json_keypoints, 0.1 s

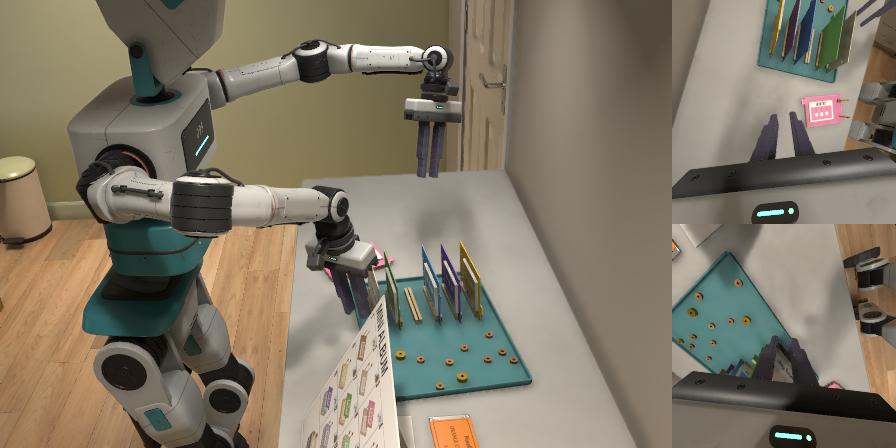R 464 -165 907, 15 15 -98, -87 48 -6, 24. L 605 224 1018, -9 -32 -94, -83 -49 25, 22. Base. Camera 592 -1345 1761, -12 87 -49, 99 10 -6
{"right": {"points": [445.8, -182.9, 1024.2, 482.9, -175.6, 908.2, 444.7, -154.6, 905.5]}, "left": {"points": [615.6, 262.6, 1131.6, 587.3, 213.6, 1023.7, 622.5, 234.3, 1013.3]}, "base": [0.0, 0.0, 0.000]}

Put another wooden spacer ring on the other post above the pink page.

{"right": {"points": [485.7, -211.9, 1013.1, 524.8, -204.5, 897.8, 489.8, -178.7, 895.8]}, "left": {"points": [616.1, 262.7, 1131.5, 587.7, 213.8, 1023.6, 622.8, 234.5, 1013.1]}}
